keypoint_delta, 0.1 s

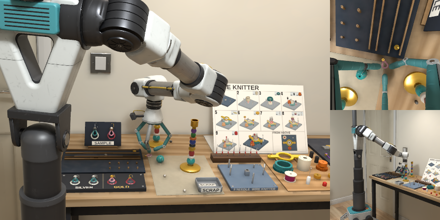R -12 719 1476, -1 100 -5, 19 5 98, 25, tips 0 -19 167, 17 9 168, -17 9 168. Base. Camera 720, 2 33 94, 100 -7 0

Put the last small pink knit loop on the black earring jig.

R499508500501500504499499495t500500500i500500500m501500500 B500500500
